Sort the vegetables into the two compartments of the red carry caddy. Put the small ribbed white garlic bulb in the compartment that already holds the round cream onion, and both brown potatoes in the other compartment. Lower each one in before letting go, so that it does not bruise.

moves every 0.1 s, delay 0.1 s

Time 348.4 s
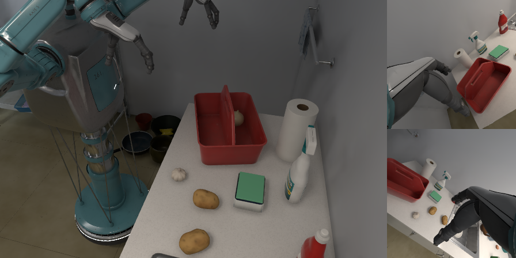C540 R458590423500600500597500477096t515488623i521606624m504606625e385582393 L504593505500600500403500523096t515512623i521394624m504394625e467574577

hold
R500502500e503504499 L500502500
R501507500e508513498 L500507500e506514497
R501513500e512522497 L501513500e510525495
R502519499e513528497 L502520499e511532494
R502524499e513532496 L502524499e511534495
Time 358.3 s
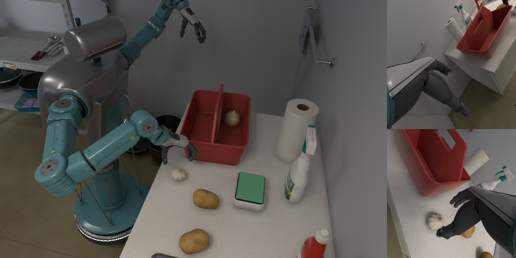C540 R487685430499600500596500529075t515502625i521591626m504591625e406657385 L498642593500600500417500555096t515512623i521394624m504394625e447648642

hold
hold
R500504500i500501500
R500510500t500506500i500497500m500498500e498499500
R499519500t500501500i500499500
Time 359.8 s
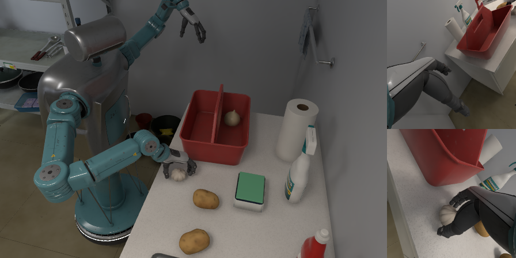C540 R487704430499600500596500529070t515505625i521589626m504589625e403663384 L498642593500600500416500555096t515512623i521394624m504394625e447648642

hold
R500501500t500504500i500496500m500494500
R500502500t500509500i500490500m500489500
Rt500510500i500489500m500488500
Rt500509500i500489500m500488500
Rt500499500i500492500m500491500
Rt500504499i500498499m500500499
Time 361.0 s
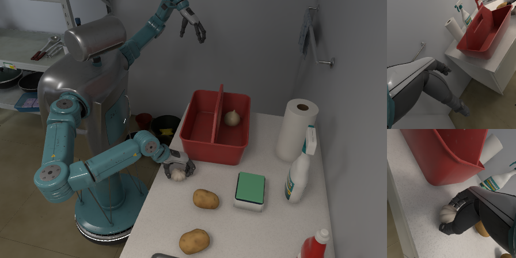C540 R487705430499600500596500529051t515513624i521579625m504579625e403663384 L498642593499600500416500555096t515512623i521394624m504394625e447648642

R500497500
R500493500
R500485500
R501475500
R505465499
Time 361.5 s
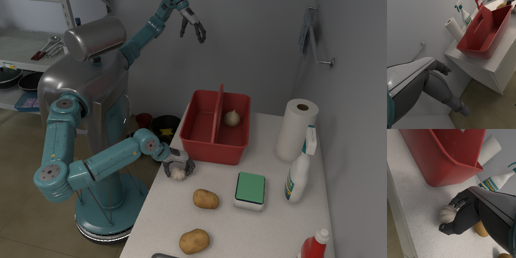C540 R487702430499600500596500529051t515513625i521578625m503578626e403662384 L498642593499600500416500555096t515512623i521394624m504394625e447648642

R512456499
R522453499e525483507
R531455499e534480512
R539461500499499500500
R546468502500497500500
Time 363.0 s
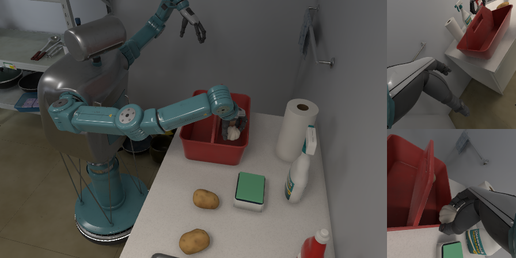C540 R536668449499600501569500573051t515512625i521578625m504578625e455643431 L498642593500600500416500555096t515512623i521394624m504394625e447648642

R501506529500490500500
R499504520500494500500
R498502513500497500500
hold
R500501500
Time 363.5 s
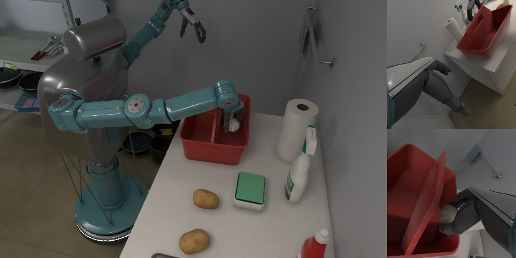C540 R537671463500600500556500583051t515512625i521578625m504578625e458643441 L498642593500600500416500555096t515512623i521394624m504394625e447648642

hold
hold
R500504500
R500510500
R500520500
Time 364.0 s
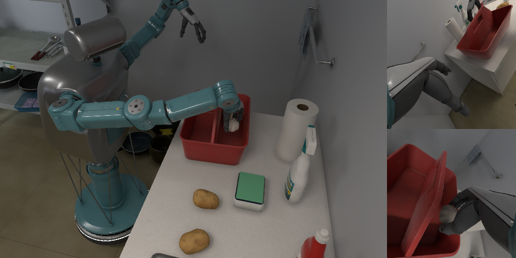C540 R537672463499600500556500583051t515512625i521578625m504578625e458643440 L498642593500600500416500555096t515512623i521394624m504394625e447648642

R499529500
R499535500e497522481
R499536500
R500536500
R500534500
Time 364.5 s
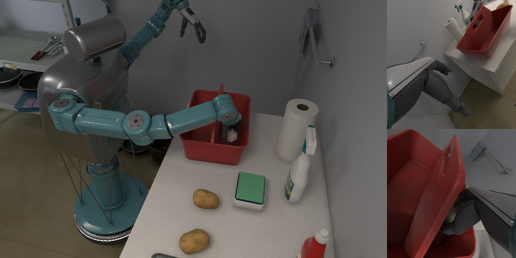C540 R536686463499600500556500583051t515512625i521578625m504578625e457654432 L498642593500600500416500555096t515512623i521394624m504394625e447648642

R500530499
R500525500
R500520500
R500516500
R500511500
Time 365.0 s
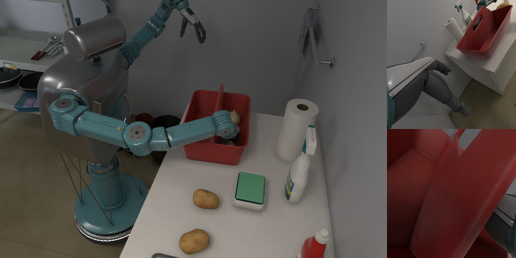C540 R536701463499600500556500583051t515512625i521578625m504578625e457662430 L498642593500600500416500555096t515512623i521394624m504394625e447648642

R500506500
hold
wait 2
R500502500t500508499i500495499m500497499
Rt500499500i500499500m500499500
Ri500501500m500501500
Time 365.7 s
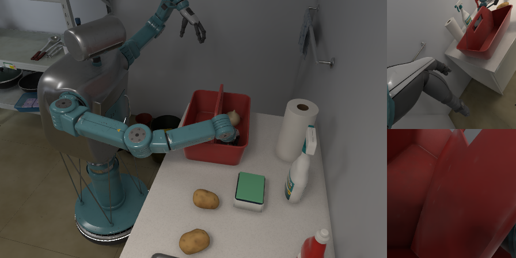C540 R536704463500600500556500583051t515512624i521578625m504578625e456664430 L498642593500600500416500555096t515512623i521394624m504394625e447648642

Rt500499500i500502500m500502500
Rt500499500i500503500m500503500
Rt500498500i500503500m500503500
R500499500t500493500i500508500m500509500
Rt500494500i500508500m500509500
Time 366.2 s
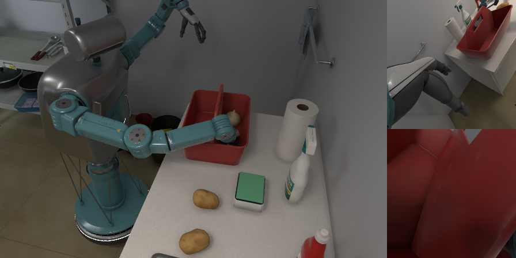C540 R536705463499600500556500583057t515509624i521582625m504581625e456664430 L498642593499600500416500555096t515512623i521394624m504394625e447648642

Rt500496500
hold
hold
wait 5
R500494500t500495500i500506500m500505500
R500487500t500489500i500512500m500511500
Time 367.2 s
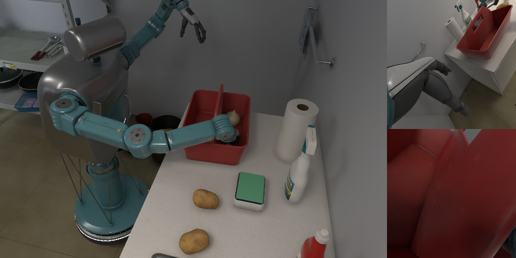C540 R536704463499600500556500583070t515504625i521589625m504589625e456664430 L498642593500600500416500555096t515512623i521394624m504394625e447648642

R500474500
R500464500
R500454500
R500451501
R500453500
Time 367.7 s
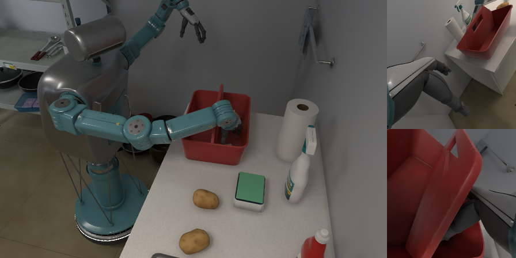C540 R536687463500600500556500583093t515493624i521601625m504600625e457656431 L498642593500600500416500555096t515512623i521394624m504394625e447648642

R500459498
R499468490499501500500
R497476480499502499500
R494484465499504499500
R492491452499506499500e487496470
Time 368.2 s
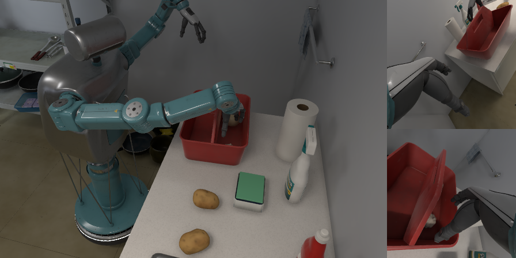C540 R536669457500600499558500582093t515493624i521601625m504600625e458643437 L498642593500600500416500555096t515512623i521394624m504394625e447648642

R490496446498507499500
R488500444498508498500
R487503444498508498500
R487505444498509498500
R486506445497509499500
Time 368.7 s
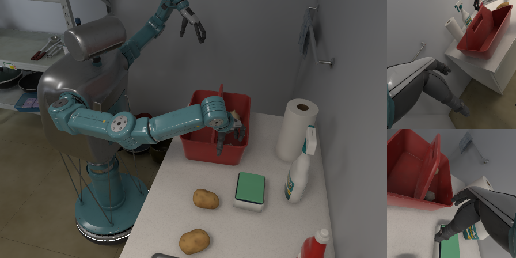C540 R530669429503600496568501573093t515493624i521601625m504600625e450644420 L498642593500600500416500555096t515512623i521394624m504394625e447648642

R485507446497509498500
R484509446497509498500e478505473
R483510446498509498500
R481509447498509498500
R480510448497509498500
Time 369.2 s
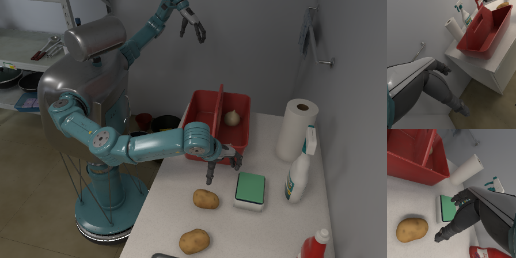C540 R523673400505599491579501561093t515493624i521601625m504600625e440647405 L498642593499600500416500555096t515512623i521394624m504394625e447648642

R478511449497509499500
R476513450498508499500
R474513453498507498500
R472512457498507498500
R474511465498506499500e475505485
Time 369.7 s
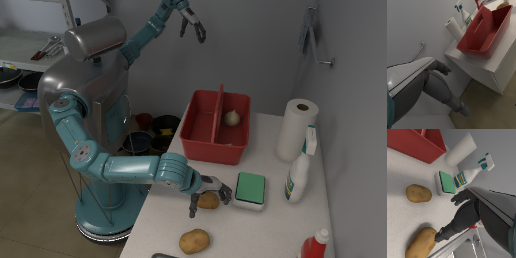C540 R511679374507599486588500548093t515493624i521601625m504600625e428652395 L498642593499600500416500555096t515512623i521394624m504394625e447648642

R477509473499504500500
R483506483499502500500
R489505490500501500500
R495502496
hold
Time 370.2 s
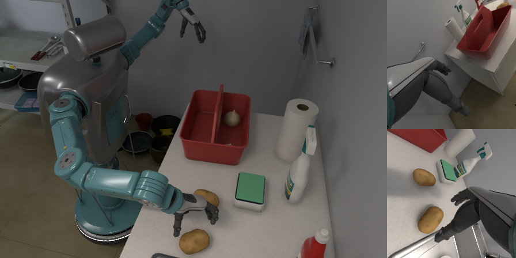C540 R502683363507599485590500543093t515493624i521601625m504600625e419654390 L498642593499600500416500555096t515512623i521394624m504394625e447648642

hold
hold
R500504500t500496499i500503500m501504500
R500510500
R500519500
R500526500
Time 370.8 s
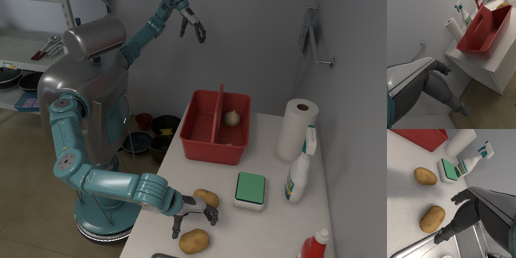C540 R501685363507599485590500543096t515490624i521604625m504604625e418655389 L498642593500600500416500555096t515512623i521394624m504394625e447648642

R500529500500501500500
R500529500
R499525500
R499520500
R500513500
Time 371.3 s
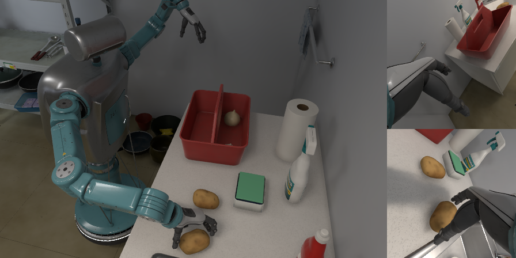C540 R501699363507599484590501543096t515489623i521604625m504604625e415662388 L498642593499600500416500555096t515512623i521394624m504394625e447648642

R501507500
R501503500
R500501500
hold
hold
hold
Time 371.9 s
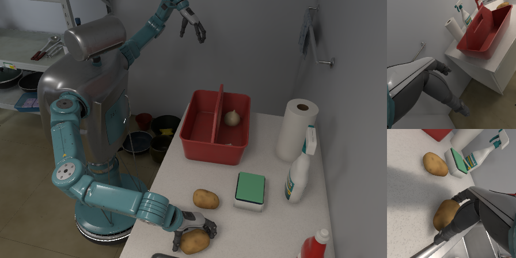C540 R501702363507599485590500543096t515489623i521604625m504604625e415663388 L498642593500600500416500555096t515512623i521394624m504394625e447648642

R500501500t500508501i500495500m500494500
R500502500t500514501i500489500m500488500
Rt500514500i500491500m500488500
Rt500503500i500505498m500488500
Rt501506501i499503500m500499500
Rt500511502i499496502m500497500
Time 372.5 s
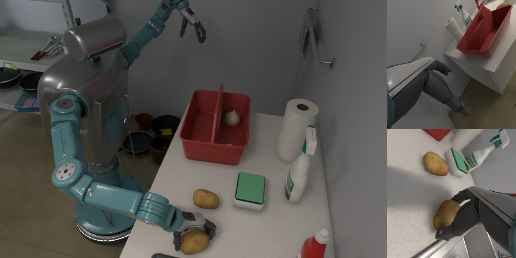C540 R501703363507599485590500543087t515496624i522600625m504596625e415664388 L498642593500600500416500555096t515512623i521394624m504394625e447648642

Rt500519502i499489503m500496500
Rt499517502m500494500
Rt500517501i500491501m500491500
Rt500516501
hold
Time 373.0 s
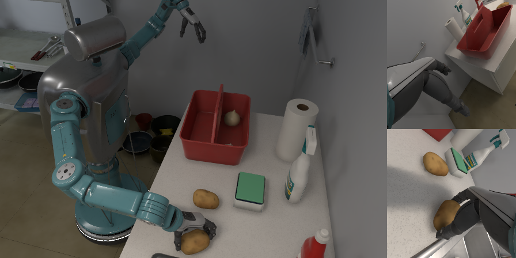C540 R501702363507599485590501543085t515498625i521598626m504598625e415664388 L498642593500600500416500555096t515512623i521394624m504394625e447648642

R500498500
R500494500
R500487501
R500478503500499499500
R499471510500497500500e498487499
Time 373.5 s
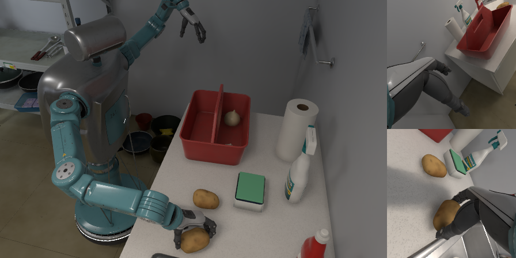C540 R501699363507599485590500543084t515498625i521597626m504598625e415663388 L498642593499600500416500555096t515512623i521394624m504394625e447648642

R498468521500496500500
R496468533500495500500
R495470541500494500500
R495472546500492500500
R495475548500492500500
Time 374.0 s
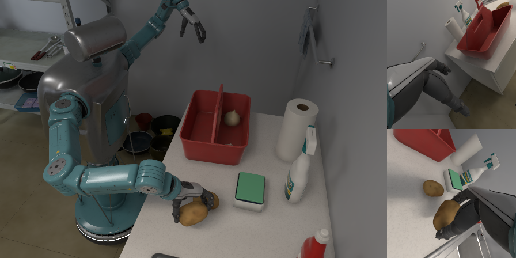C540 R500683378508598485586500551084t515498625i521597626m504598625e411658386 L498642593500600500416500555096t515512623i521394624m504394625e448648642

R496477550501491500500
R496478550501491500500e502492501
R498480551501491500500e505490502
R498482551500490500500e510493504
R499484552500490501500e513495505
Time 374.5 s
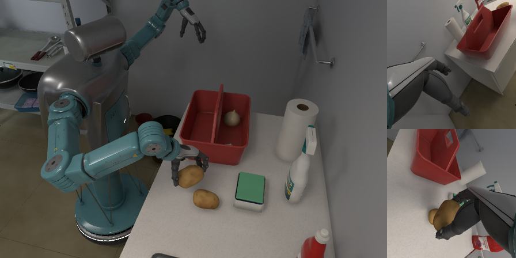C540 R497672404511598486577500564084t515498625i521597626m504598625e411654386 L498642593499600500416500555096t515512623i521394624m504394625e448648642

R499485552501490500500 Le499499500
R500487553501490500500
R502487553501490500500
R503490553500491500500
R505492554500491500500
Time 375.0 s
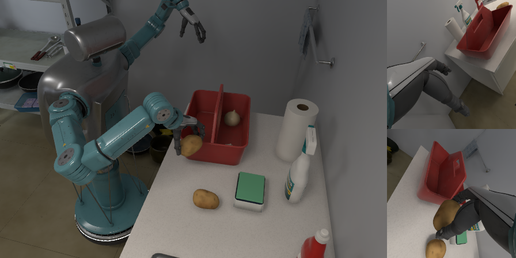C540 R497665431513599489565500576084t515498625i521597626m504598625e419651390 L498642593500600500416500555096t515512623i521394624m504394625e447647642

R506495554501491500500
R508498553501491500500i499493502m501491501
R511502551500492500500e528496521
R513505549500493500500e526495522
R514507543501495500500
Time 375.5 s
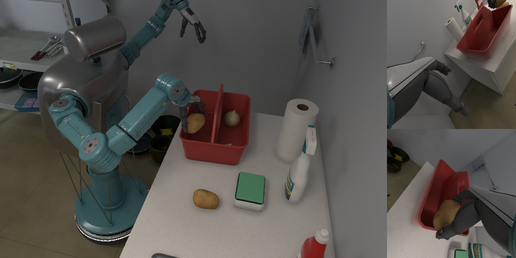C540 R501664459514599490552501585085t515498625i521598626m504597625e434649400 L498642593499600500416500555096t515512623i521394624m504394625e447647642

R513509534501496500500
R512509523500497499500
R509507513500498499500
R504504507
hold
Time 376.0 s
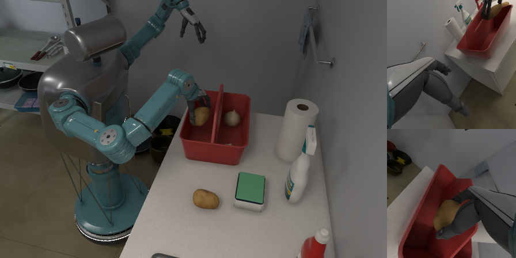C540 R507668473515599492547500588085t515498625i521598626m504597626e443649409 L498642593499600500416500555096t515512623i521394624m504394625e447647642

hold
hold
R500504499
R501510499
R501520499
R501528500
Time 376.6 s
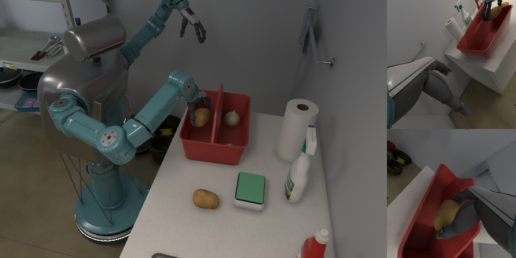C540 R507671473515599492547500588085t515498625i521598626m504597626e444650409 L498642593500600500416500555096t515512623i521394624m504394625e447647642

R501534500
R500536500
R500536499e496515495
R501534500t499517501i499492501m501492500
R501529500
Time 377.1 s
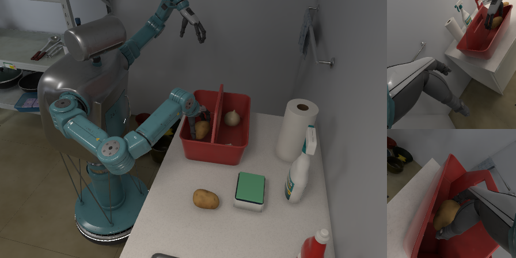C540 R507688473515599492547500588085t515498625i521598626m504597626e442659406 L498642593499600500416500555096t515512623i521394624m504394625e447647642

R500525500
R500520500
R500515500
R500510500
R500506500
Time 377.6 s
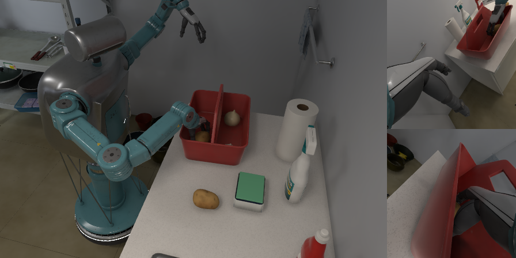C540 R508700473515599492547500588084t515498625i521598626m504598626e441665406 L498642593500600500416500555096t515512623i521394624m504394625e447647642

hold
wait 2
R500500500
hold
hold
L500500500
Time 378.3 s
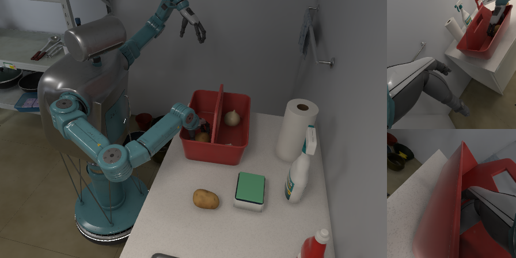C540 R508701473515599492547500588085t514498625i521598626m504598626e441666406 L498642593500600500416500555096t515512623i521394624m504394625e447647642

R500500500
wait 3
Rt500512501i499495501m501494500
Rt500503500i500499500m500498500
Rt500499500i500501500m500501500
Rt500499500i500501500m500501500
Rt500498500i500502500m500502500
Rt500498500i500502500m500503500
Rt500495499i500504499m500505500
Rt501495499i500504499
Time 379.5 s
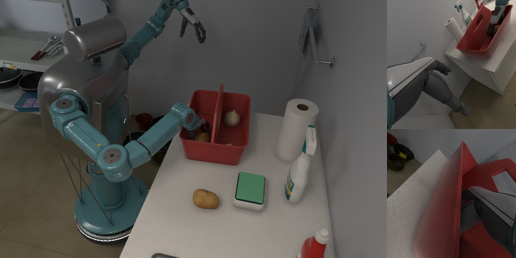C540 R508701473515599492547500588091t514495624i521601626m504600625e441666406 L498642593500600500416500555096t515512623i521394624m504394625e447647642

Ri500502499
hold
hold
Rt500499500
Ri500504499
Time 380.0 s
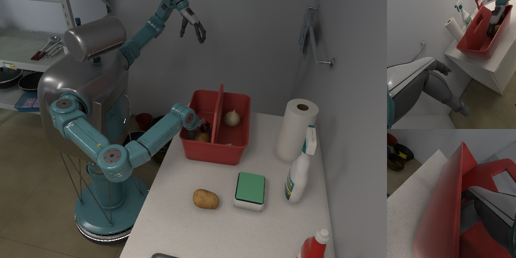C540 R508701473515599492547500588096t515490623i521601626m504604625e441666406 L498642593500600500416500555096t515512623i521394624m504394625e447647642

hold
hold
hold
hold
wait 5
R500496500
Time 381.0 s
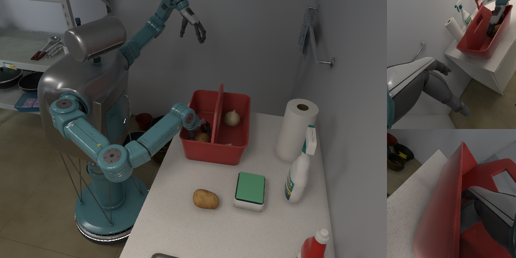C540 R508701473515599492547500588096t515489623i521604625m504604625e441666406 L498642593500600500416500555096t515512623i521394624m504394625e447647642

R500490500
R500478500
R500467500
R499457500
R499452500
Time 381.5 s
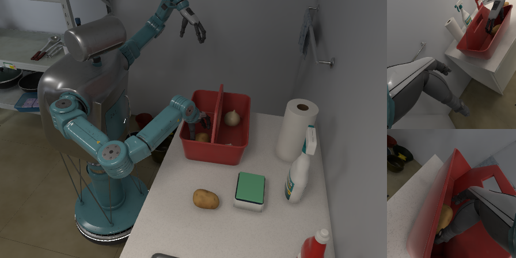C540 R508691473515599492547500588096t515489623i521604625m504604625e442662406 L498642593500600500416500555096t515512623i521394624m504394625e447647642

R499451500
R499452499500499500500e504472507
R497457493499497501500
R495464485498495501500
R493476471497493501500
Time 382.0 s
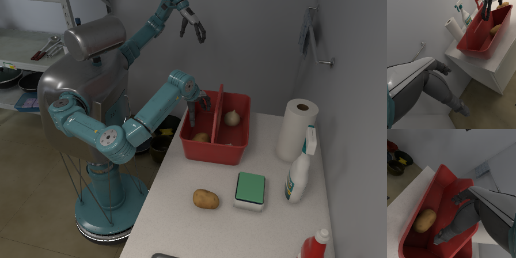C540 R506667471515599491545501589096t515489623i521604625m504604625e443649409 L498642593500600500416500555096t515512623i521394624m504394625e447647642

R492486459496492501500
R491497451496491502500
R492505448496491502500
R494512447495491502500
R495515448496492502500e486505487
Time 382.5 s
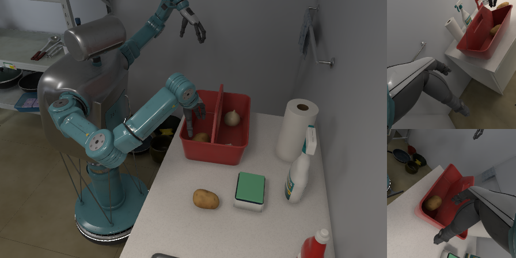C540 R503663448514598487530508595096t515489623i521604625m504604625e438648403 L498642593499600500416500555096t515512623i521394624m504394625e447647642

R497517448497494501500e485505487
R500519448498496500500
R503521449
R506522451
R510521453
